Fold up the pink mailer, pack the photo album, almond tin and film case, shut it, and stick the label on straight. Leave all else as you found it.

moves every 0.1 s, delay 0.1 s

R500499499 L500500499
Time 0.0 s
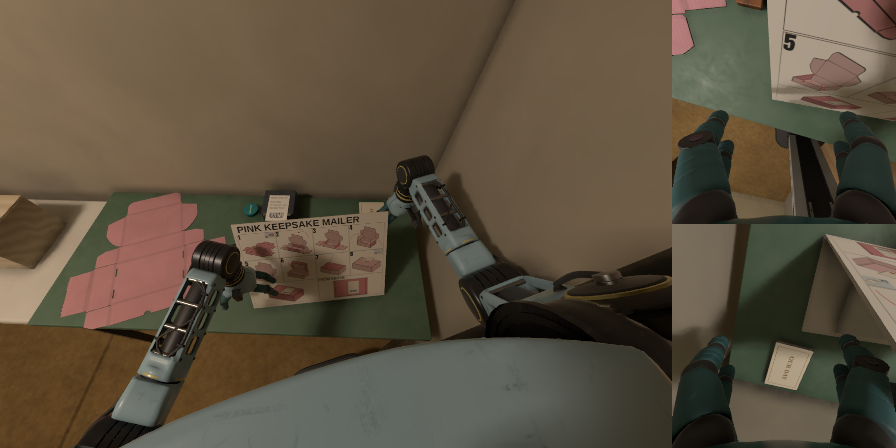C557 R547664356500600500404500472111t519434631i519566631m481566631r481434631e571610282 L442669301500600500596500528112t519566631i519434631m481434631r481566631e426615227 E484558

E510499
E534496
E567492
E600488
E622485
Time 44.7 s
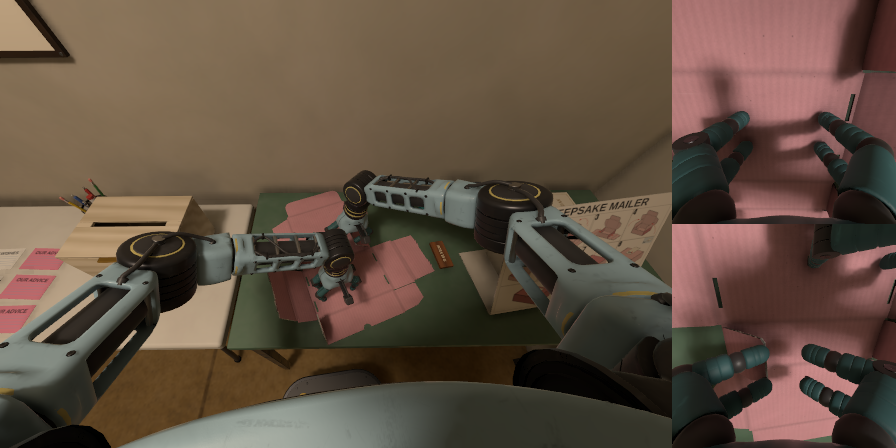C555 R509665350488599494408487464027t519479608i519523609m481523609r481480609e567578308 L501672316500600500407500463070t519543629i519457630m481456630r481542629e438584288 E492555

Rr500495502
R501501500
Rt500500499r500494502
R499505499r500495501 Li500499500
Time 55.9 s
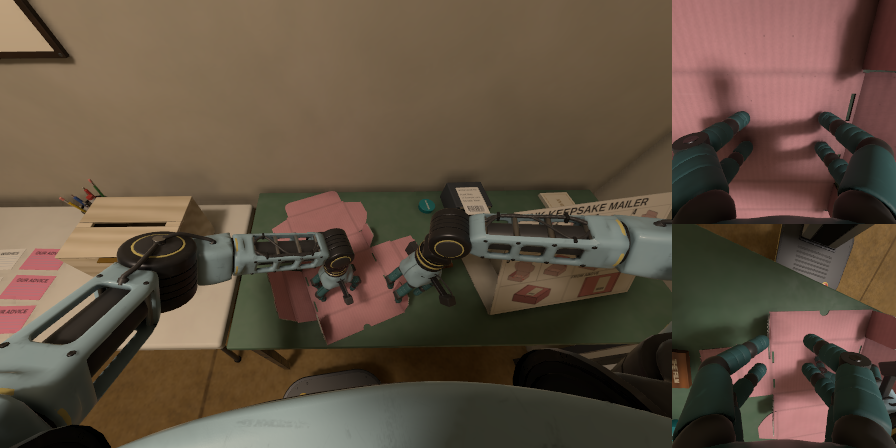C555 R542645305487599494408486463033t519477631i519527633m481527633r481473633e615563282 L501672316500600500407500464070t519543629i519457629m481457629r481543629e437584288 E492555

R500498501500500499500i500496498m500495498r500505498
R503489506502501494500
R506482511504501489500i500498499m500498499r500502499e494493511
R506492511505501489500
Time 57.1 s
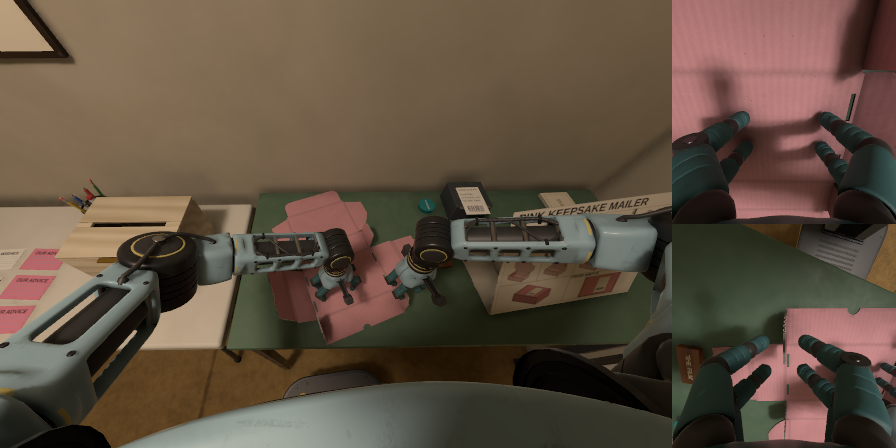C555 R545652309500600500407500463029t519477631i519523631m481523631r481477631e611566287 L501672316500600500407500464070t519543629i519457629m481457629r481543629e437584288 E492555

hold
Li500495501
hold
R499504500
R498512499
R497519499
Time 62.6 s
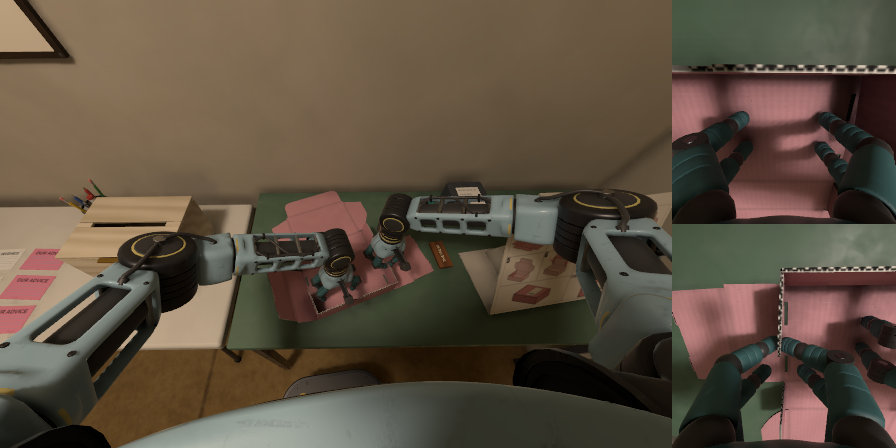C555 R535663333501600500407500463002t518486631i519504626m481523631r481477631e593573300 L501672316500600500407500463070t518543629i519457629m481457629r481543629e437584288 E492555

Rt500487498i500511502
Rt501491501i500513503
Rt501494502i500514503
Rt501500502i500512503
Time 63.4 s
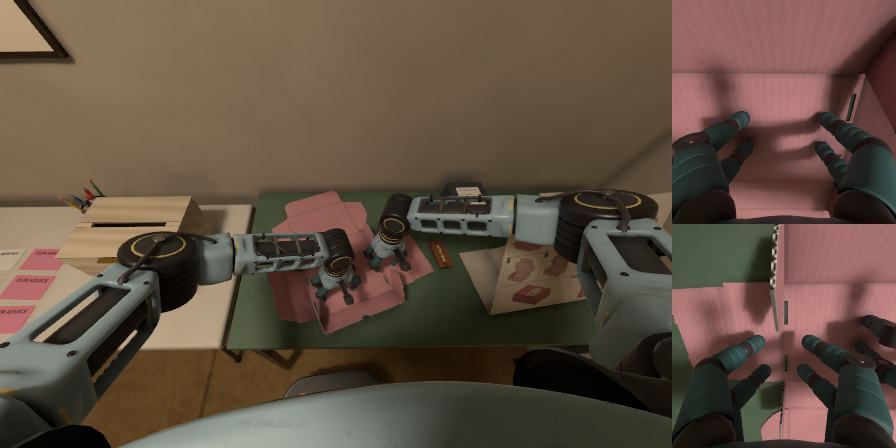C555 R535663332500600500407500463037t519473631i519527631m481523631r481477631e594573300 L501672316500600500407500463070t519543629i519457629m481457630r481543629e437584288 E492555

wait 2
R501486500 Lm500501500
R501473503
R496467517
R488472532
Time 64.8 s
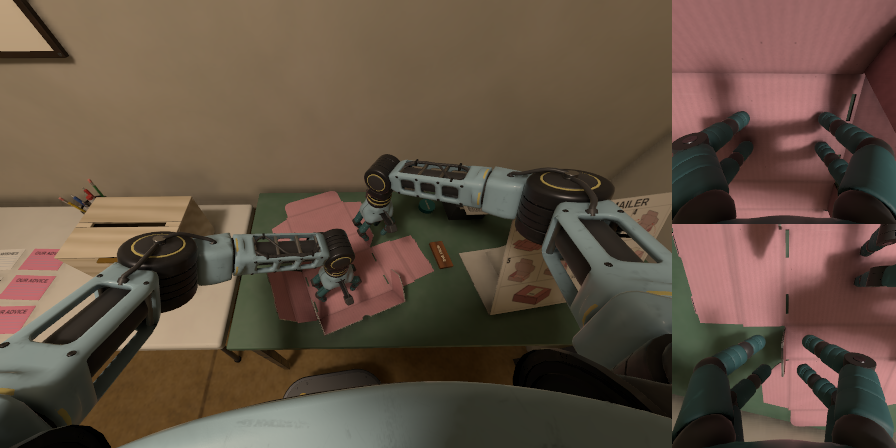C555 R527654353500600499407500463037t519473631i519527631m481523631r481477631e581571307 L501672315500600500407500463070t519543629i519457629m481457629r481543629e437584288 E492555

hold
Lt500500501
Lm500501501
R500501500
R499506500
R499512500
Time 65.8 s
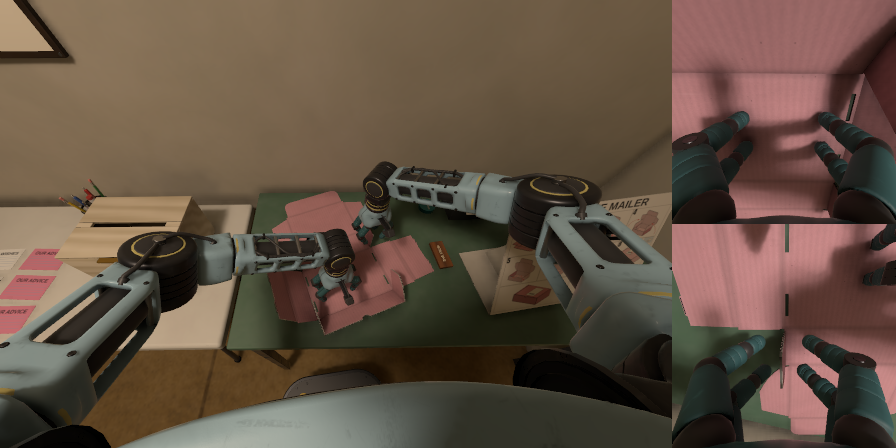C555 R527659353500600500407500463037t519473631i519527631m481523631r481477631e579573306 L501672315500600500407500463070t519543629i519457629m481457629r481543629e438584288 E492555

hold
R500501500 Li500499501
Lr500497500
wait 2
Rm500491500r500509500
Rm500485495r500515495
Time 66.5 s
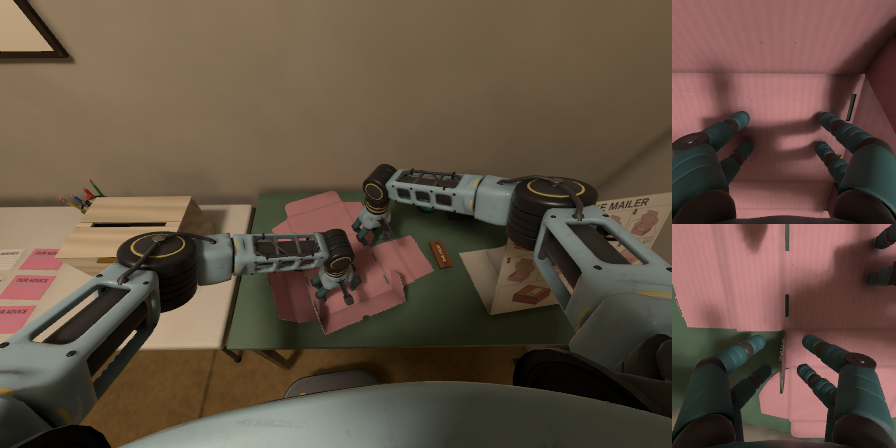C555 R527660352500600500407500463037t519473631i519527631m481522631r481478631e579574306 L501672315500600500407500463070t519543629i519457629m481457629r481543629e437584288 E492555

Rm500485495r500515495
Rm500485494r500515494
Rm500487494r500513494
Rm500487494r500513494
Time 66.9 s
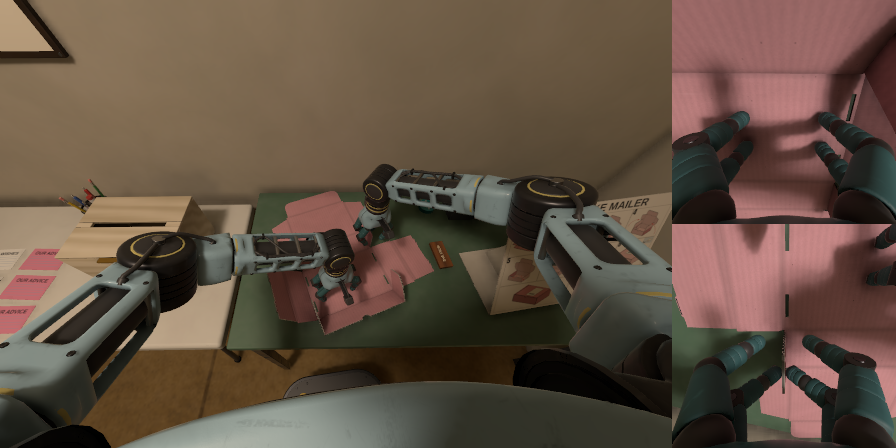C555 R527660352500600500407500463037t519473631i519527631m481508627r481492627e579574306 L501672315500600500407500463070t519543629i519457629m481457629r481543629e437584288 E492555

Rm500487493r500513493 Lr500496501
hold
Rr500513493
Lm500501500
Lt501501501
Li500499500
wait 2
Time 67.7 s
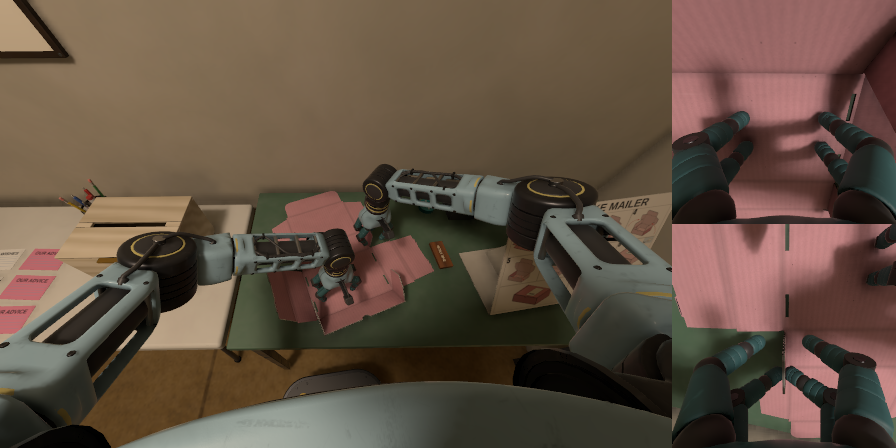C555 R527660352500600500407500463037t519473631i519527631m481507627r481493627e579574306 L501672315500600500407500464070t519543629i519457629m481457629r481543629e437584288 E492555

hold
R500499499
R501497496
R502496493
R504494488
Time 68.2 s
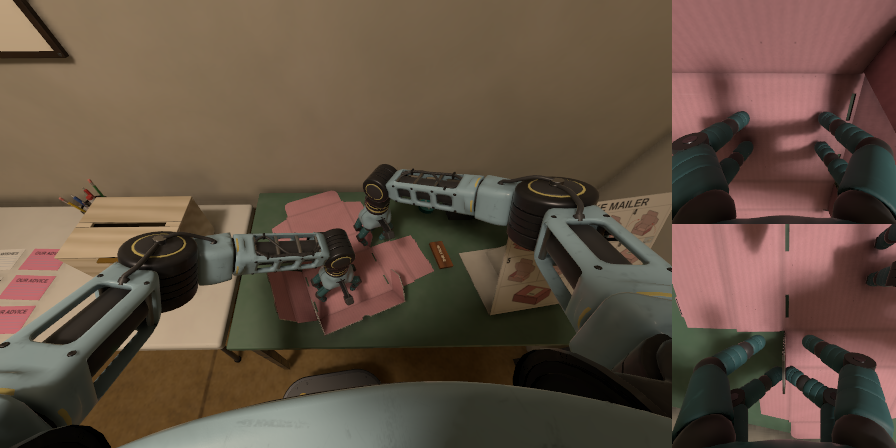C555 R527660352500600500407500463037t519473631i519527631m481507627r481493627e580573306 L501672315500600500407500464070t519543629i519457629m481457629r481543629e438584288 E492555

R505494485 Lt500501501
R506494482
R507496480 Lm500500501
R508498479 Li500500501r500496500
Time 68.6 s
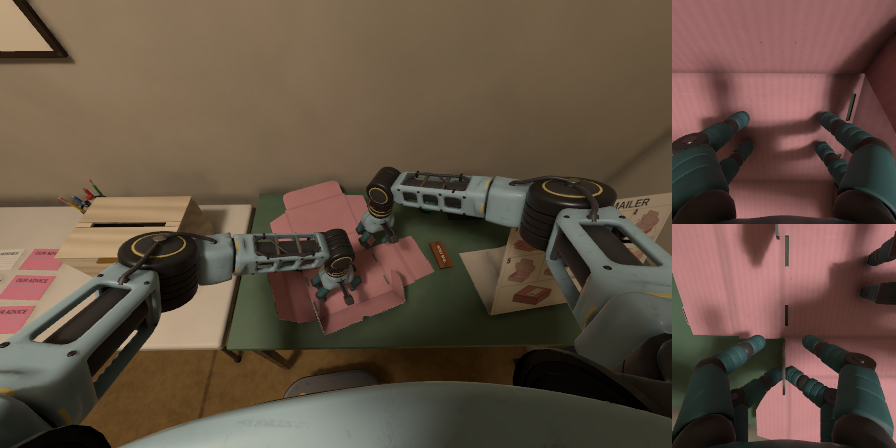C555 R529658347500600500407500463037t519473631i519527631m481507627r481493627e585572304 L501672315500600500407499464071t519543630i519456629m481457629r481543629e438584288 E492555

R508500478e514496495 Lt500501500i500500501
R507503479
R507506480
R507508481
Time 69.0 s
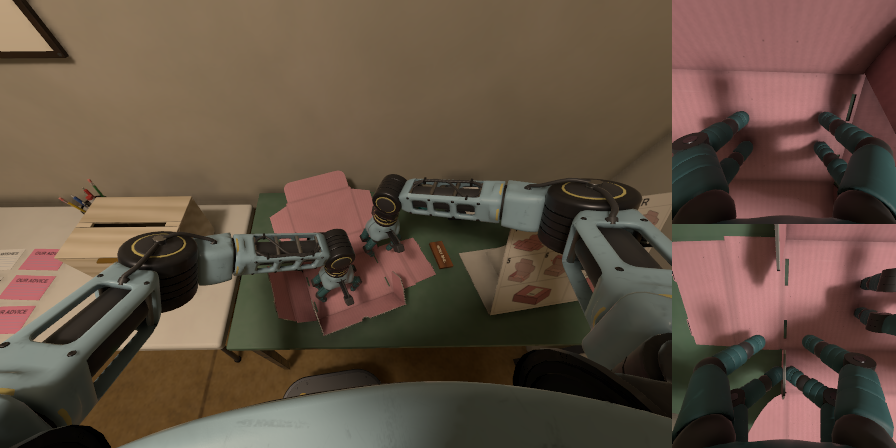C555 R532658341500600501407500463037t519473631i519527631m481507627r481493627e590571302 L501672315500600500407500464071t519543629i519456629m481457629r481542629e438584288 E492555

R507511482 Lt500502500i500501501m500501501
R507514482
R506516484 Lr500498500
R505517486
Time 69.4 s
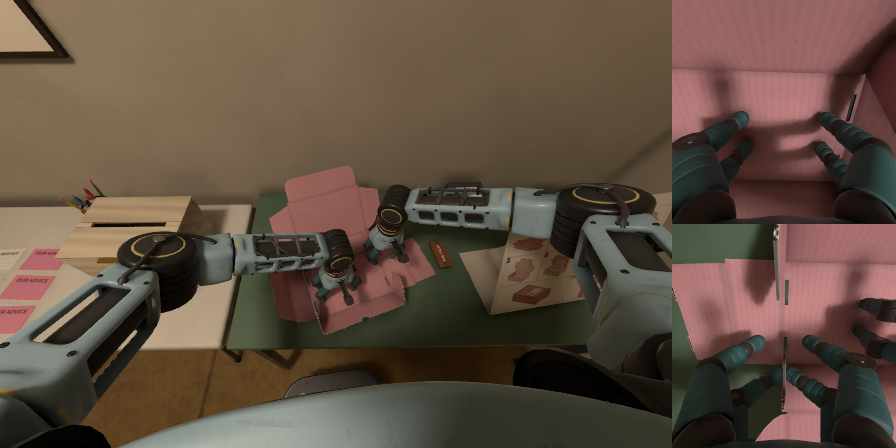C555 R534661335500600501407500463037t519473631i519527631m481507627r481493627e593572300 L501672315500600500407500464071t519543629i519456630m481457630r481542629e437584288 E492555

R504516490
R503516493 Li500502500m500501500
R501516497 Lr500498501
R500512499
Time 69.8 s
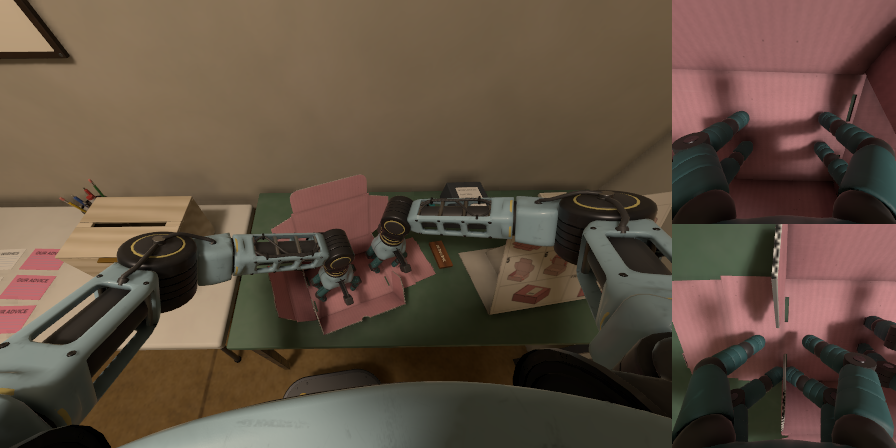C555 R535666332500600500407500463037t519473631i519527631m481507626r481493626e593574300 L501672316500600500407501464071t519543629i519456630m481457630r481542629e437584289 E492555

hold
R499505502 Lr500498501
Lt500501501r500499501
hold
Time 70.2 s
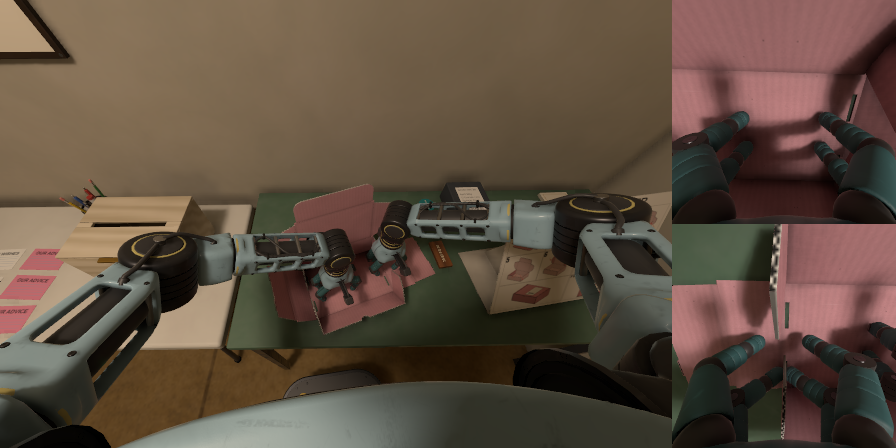C555 R535667332500600500407500463037t519473631i519527631m481507626r481493626e593575300 L501672316500600500407500464071t519543629i519456629m481457629r481542629e437584289 E492555

hold
R499505502 L500492497
R499507502 L502475495
L505457494500501499500
L506447493t500499500i500499500r500501500e489475511
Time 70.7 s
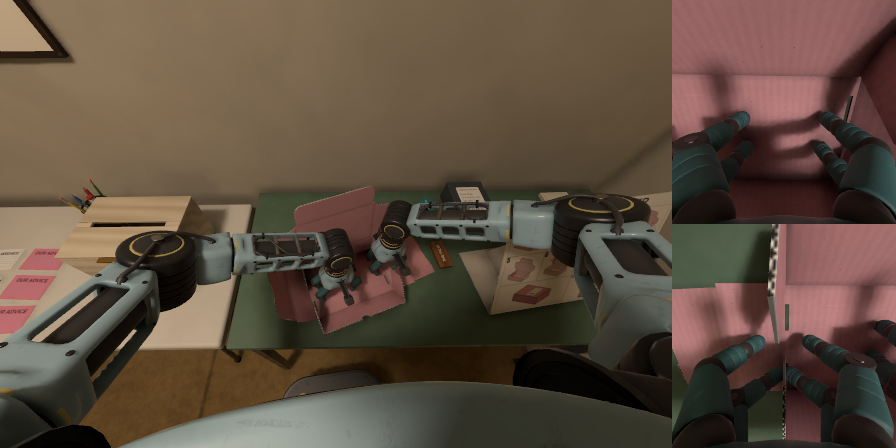C555 R535668331500600500407500463037t519473631i519527631m481507626r481493626e593575298 L501667314500600500407500464070t519544630i519458630m481457630r481542630e435581289 E492555

L507445492i500499500m500499500
R500502498 L506448492
L504463495
hold
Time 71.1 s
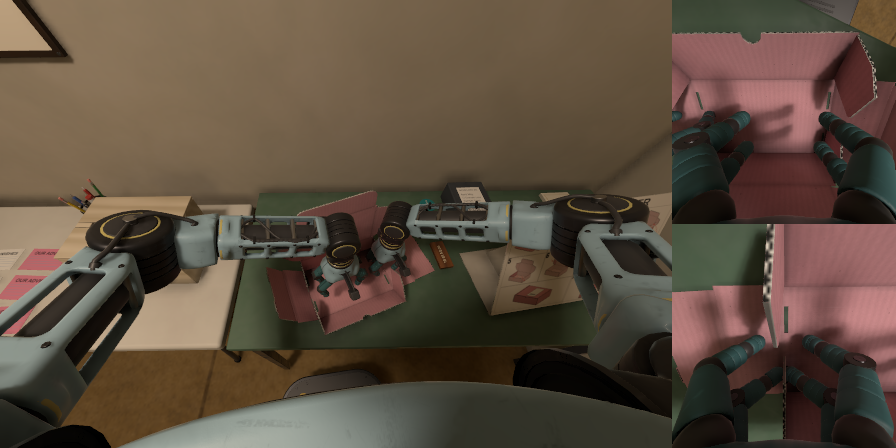C555 R535668331500600500407500463037t519473631i519527631m481507626r481493626e593575298 L504650312501600500406501465070t519543630i519457630m481457630r481542630e432574292 E492555

hold
L500498499500501500500
hold
hold
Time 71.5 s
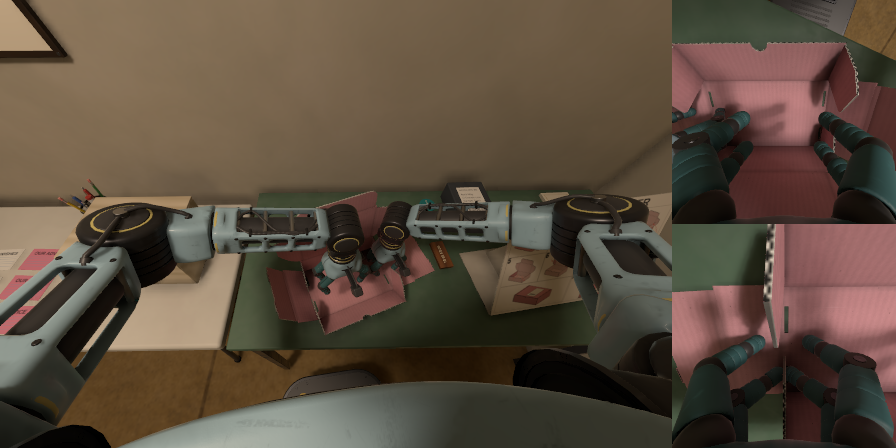C555 R535668331500600500407500463037t519473631i519527631m481507626r481493626e593575298 L504647312500600500406500465070t519543630i519457630m481457630r481542630e432573292 E492555

Lt500501500i500498500m500499500r500502500
Lt500507502i500493502m500493502r500508502
Lt500514502i500485502m500485502r500516502
Lt500518501i500481502m500481502r500520501
Lt500516500i500483500m500483500r500517500
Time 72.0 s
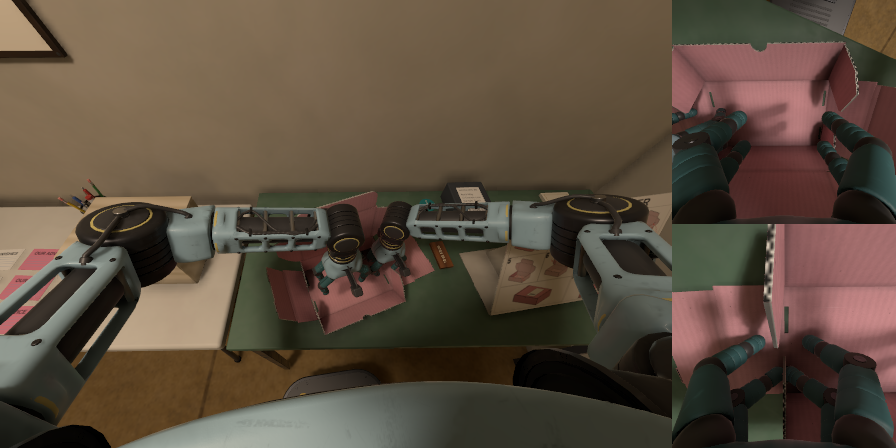C555 R535668331500600500407500463037t519473631i519527631m481507626r481493626e593575298 L504647312500600500406500465089t519553632i519448631m481448631r481552632e432573292 E492555

Lt500510499
hold
hold
hold
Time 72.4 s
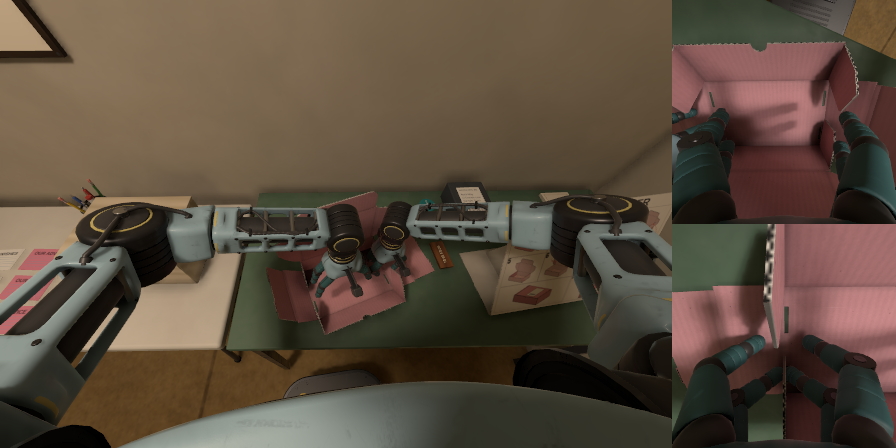C555 R535668331500600500407500463037t519473631i519527631m481507626r481493626e593575298 L504647312500600500406500465112t519566631i519434631m481434631r481566631e432573292 E492555

Lt500492500i500503500m500503500r500499499
Lt500481504i500514504m500514504r500488504
Lt500471505i500516505m500516505r500484505
Lt500471502i500517504m500517504r500483504
Lt500478499i500517503m500517503r500483503
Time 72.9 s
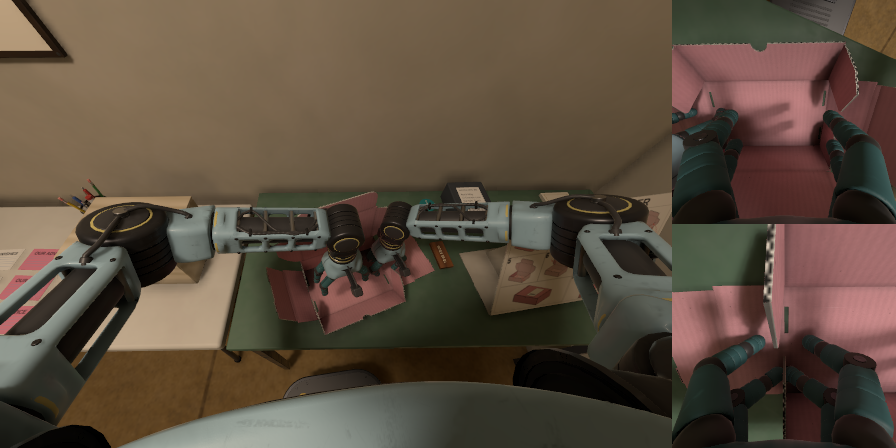C555 R535668331500600500407500463037t519473631i519527631m481507626r481493626e593575298 L504647312500600500406500465075t519539635i519448635m481448635r481553635e432573292 E492555

Lt500486497i500514502m500514502r500487502
Lt500490497i500512501m500512501r500489501
Li500508500m500508500r500492500
Li500505499m500505499r500494499
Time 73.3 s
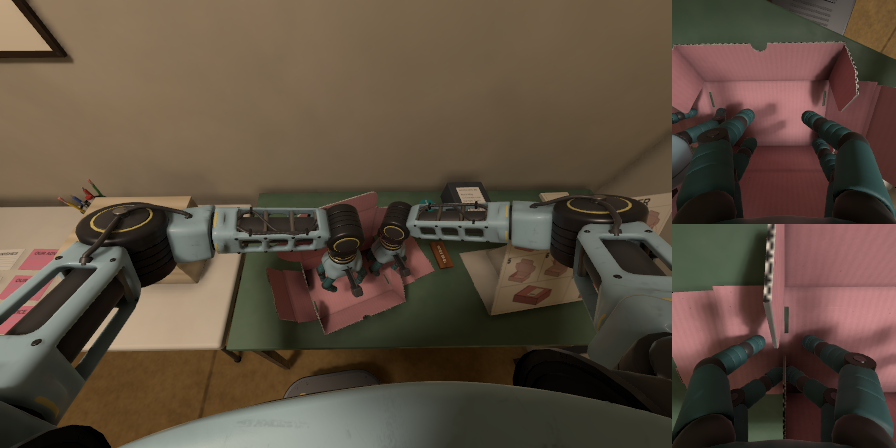C555 R535668331500600500407500463037t519473631i519527631m481507626r481493626e593575298 L504647312500600500406500465045t519524632i519462637m481462637r481540637e432573292 E492555

Lt500499499i500504499m500504499r500495499
Li500504499m500504499r500495499
Li500505499m500505499r500495499
Li500504499m500505499r500495499
Li500504498m500504498r500495498
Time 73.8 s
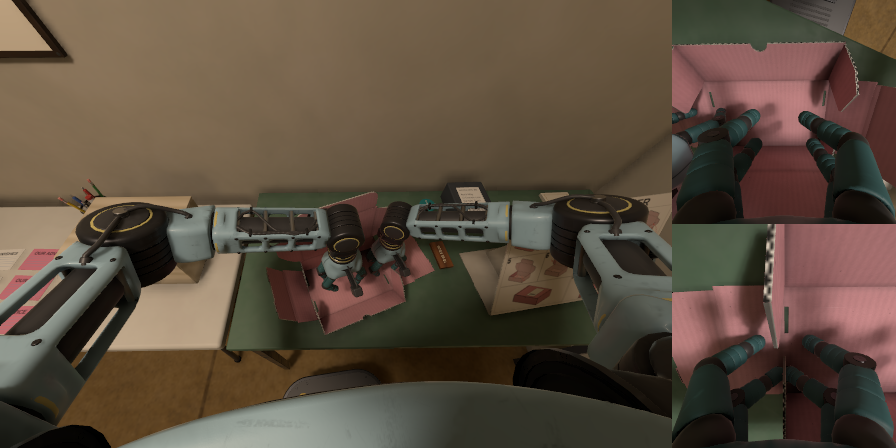C555 R535668331500600500407500463037t519473631i519527631m481507626r481493626e593575298 L504647312500600500406500465039t519523631i519468635m481468635r481533635e432573292 E492555

L493500495i500504498m500504498r500495498
L481501488500499500500i500504498m500504498r500496498
L470501481i500505498m500505498r500495498
L464501477500498500500i500505498m500505498r500495498
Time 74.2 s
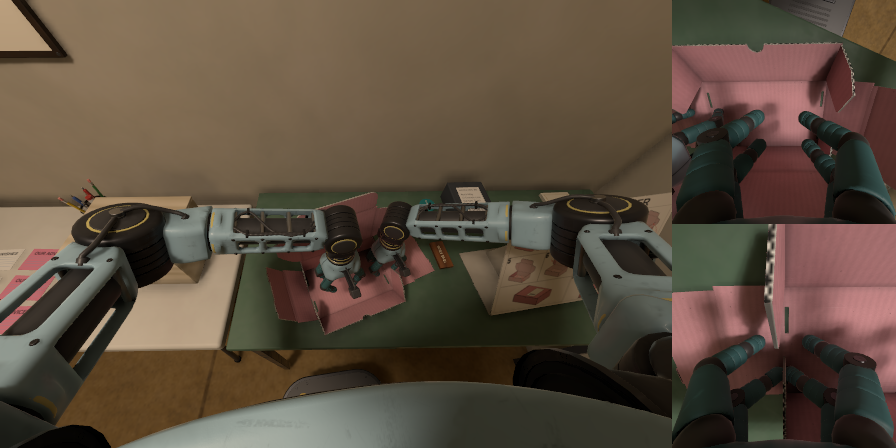C555 R535669331500600500407500463037t519473631i519527631m481507626r481493626e593575298 L501647309500600500406501465034t519523631i519473633m481473633r481528633e427573291 E492555

L463502477i500504498m500504498
L465504477e467495490
L471508481499499501500r500498499e475498491
L482512488
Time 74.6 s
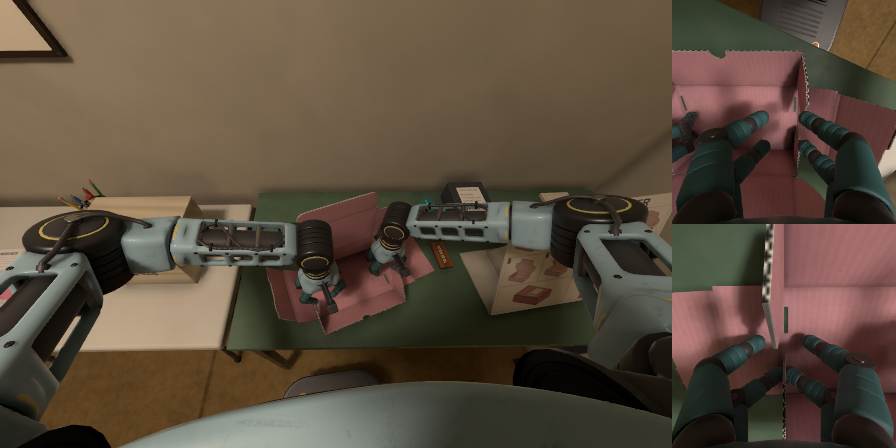C555 R535668331500600500407500463037t519473631i519527631m481507626r481493626e593575298 L489648302501600501407501464029t519523631i519477631m481477631r481524632e416572287 E492555

L491517494
L497518497
L499519498
L500518498
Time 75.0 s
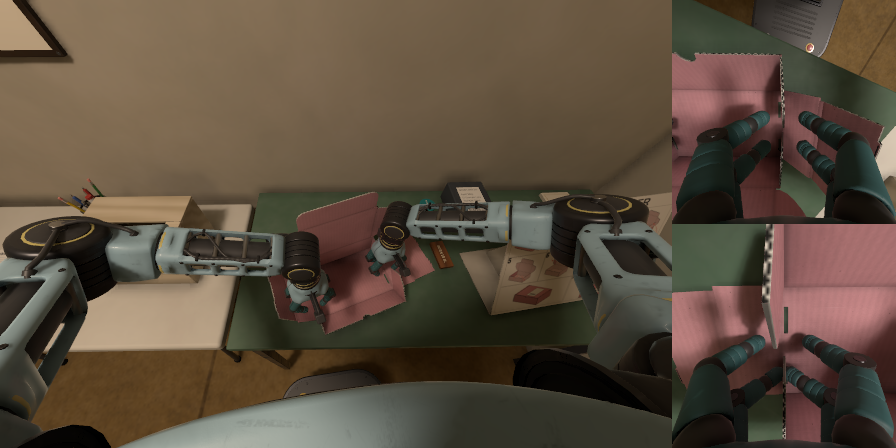C555 R535668331500600500407500463037t519473631i519527631m481507626r481493626e593575298 L486653300500600500407500463029t519523631i519477631m481477631r481522631e415575286 E492555

L500515499
hold
hold
hold
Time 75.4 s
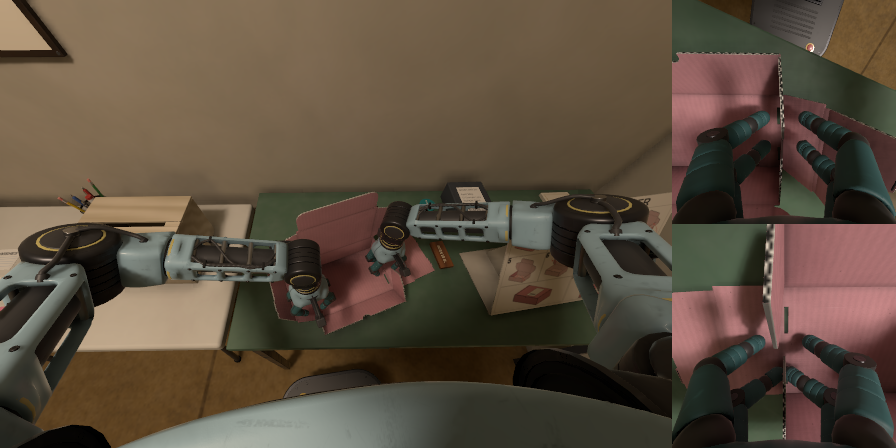C555 R535668331500600500407500463037t519473631i519527631m481507626r481493626e593575298 L486658300500600500407500463029t519523631i519477631m481477631r481522631e416576286 E492555

L499500500
hold
Lt500492500i500507500
Lt500487500i500515495
Li500515495
Li500515495
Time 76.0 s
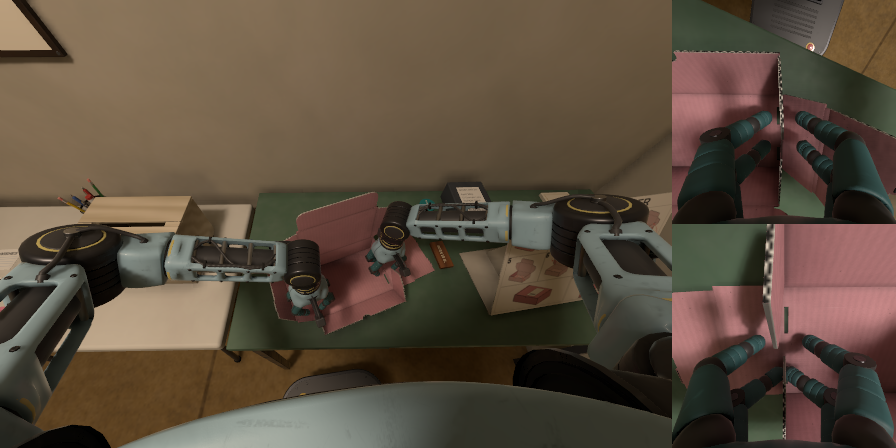C555 R535668331500600500407500463037t519473631i519527631m481507626r481493626e593575298 L486658300500600500407500463013t519514631i519485630m481477631r481522631e415576286 E492555

Li500513495
Li500512495
Li500513493
Lt500497499i500513492
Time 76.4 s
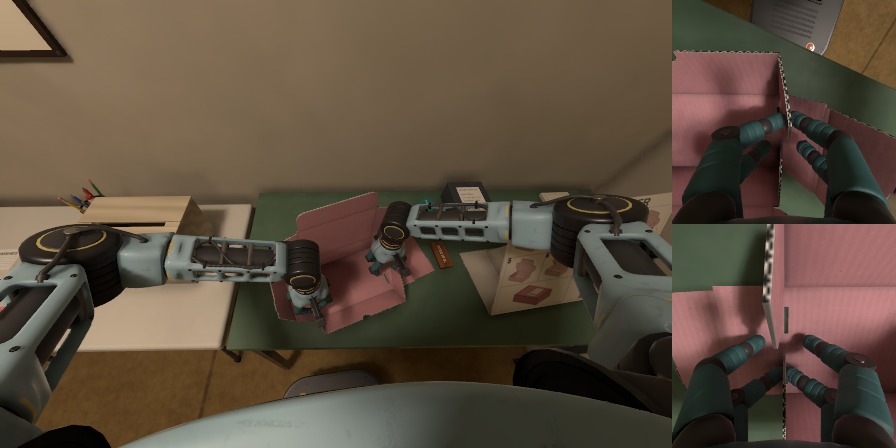C555 R535668331500600500407500463037t519473631i519527631m481507626r481493626e593575298 L486658300500600500407500463000t519511632i519496626m481477631r481522631e415576286 E492555

Lt500494499i500513492
Lt500491498i500513492
Lt500488497i500513492
Lt500486495
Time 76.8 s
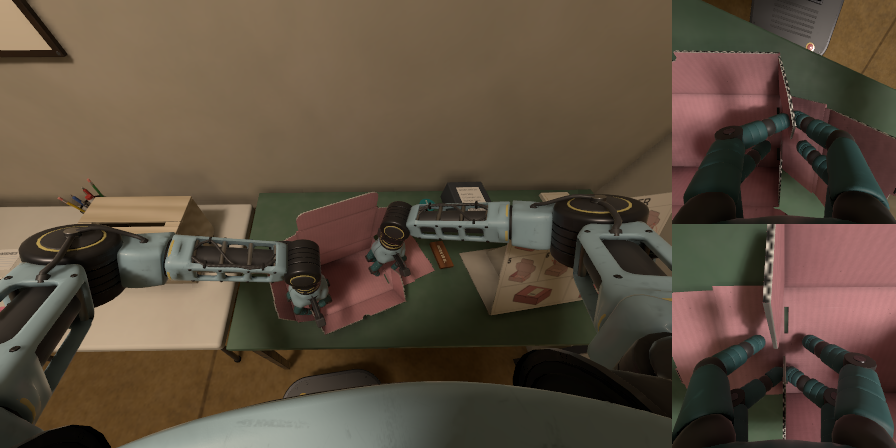C555 R535668331500600500407500463037t519473631i519527631m481507626r481493626e593575298 L486658300500600500407500463000t519512633i519499625m481477631r481522631e416576286 E492555

hold
hold
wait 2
L501500499
hold
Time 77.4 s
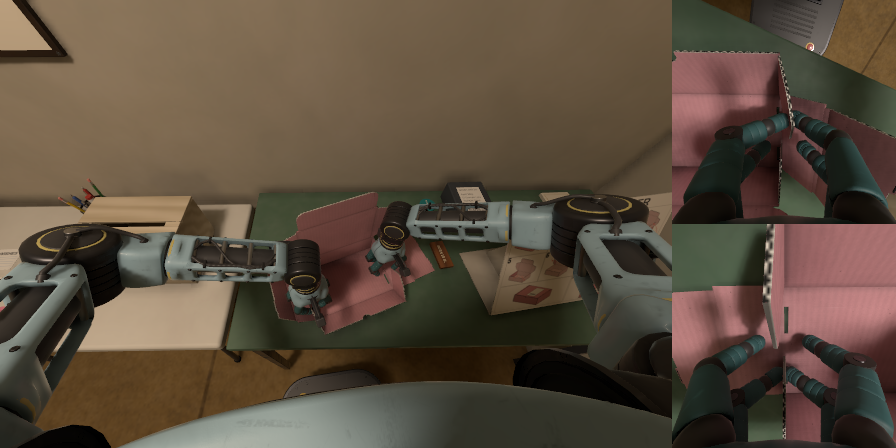C555 R535668331500600500407500463037t519473631i519527631m481507626r481493626e593575298 L486658300500600500407500463000t519511633i519498625m481477631r481522631e416576286 E492555

hold
hold
L501500501
L502501504
L500502508
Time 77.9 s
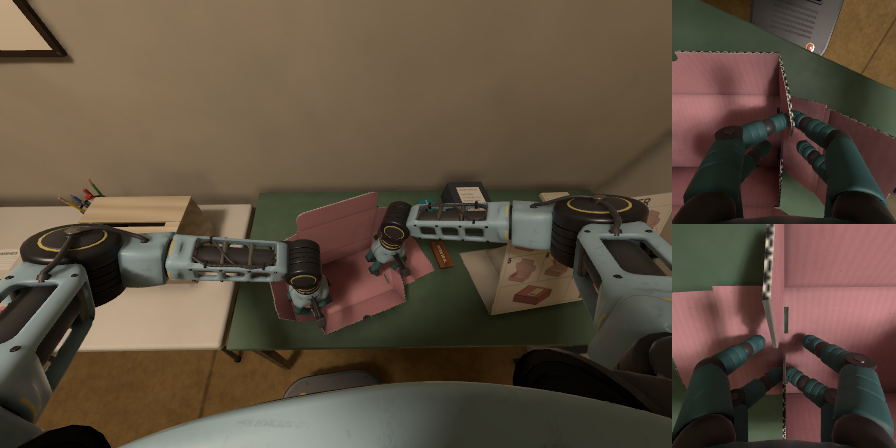C555 R535668331500600500407500463037t519473631i519527631m481507626r481493626e593575299 L486658300500600500407500463000t519511633i519498625m481477631r481522631e416577286 E492555

L497504511
L495506513t500497497i500511493
L494508514t499496496i500513492
L494511515t499494494
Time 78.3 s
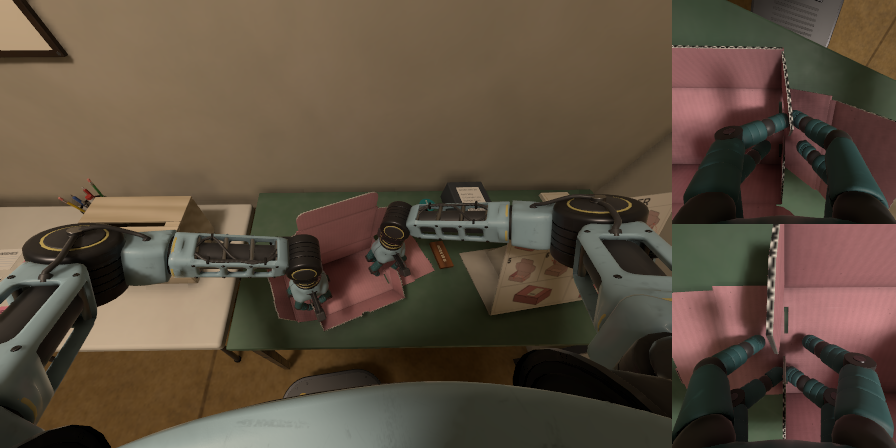C555 R535668331500600500407500463037t519473631i519527631m481507626r481493626e593575299 L485659304500600499407500463000t519512632i519499625m481477631r481522631e416577286 E492555

L494512515t499490494i500513492
L494513513t499485493i500512491
L495513511t498482494i500512491
L496512508
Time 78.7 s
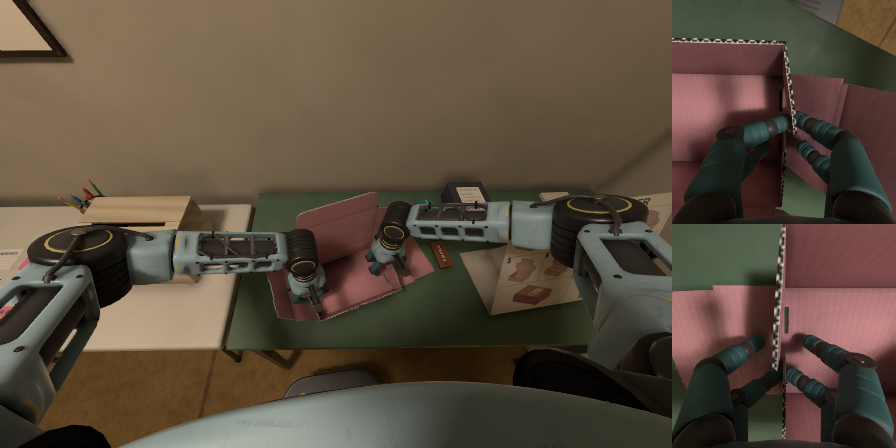C555 R535668331500600500407500463037t519473631i519527631m481507626r481493626e593575299 L483663309500600499407500463000t519514630i519501623m481477631r481522631e417578286 E492555

L497510505
L498509502
L498508500
L499509499t502497500i500510496
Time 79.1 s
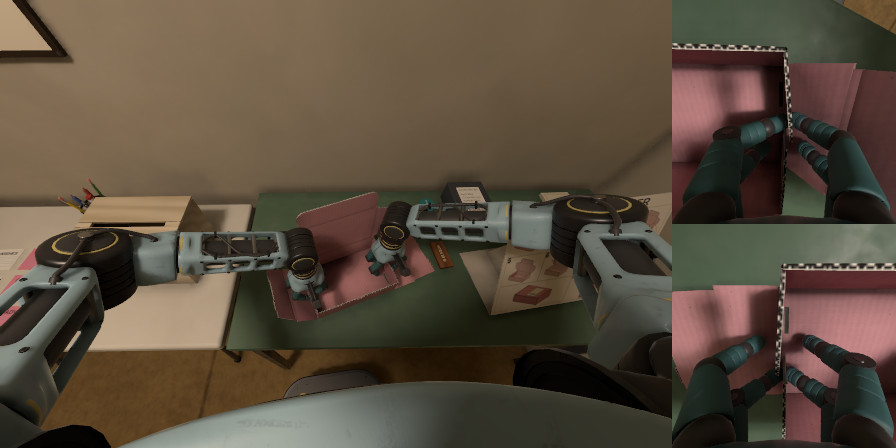C555 R535668331500600500407500463037t519473631i519527631m481507626r481493626e593575299 L483666311500600499407499463000t518511631i519498624m481477631r481522631e418579286 E492555

L499509498t503495501i500509496
Lt504493501
L499505498t503489499i500510496
Lt500486496
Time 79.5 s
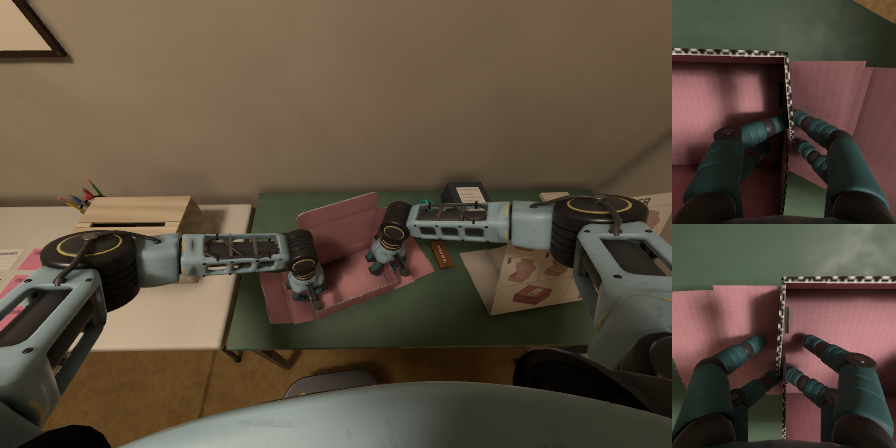C555 R535668331500600500407500463037t519473631i519527631m481507626r481493626e593575298 L483667311500600499407500463000t521513634i519499624m481477631r481522631e418580285 E492555

Lt498484492
hold
hold
Rt500514501i500493502 Lt498497496i500512493
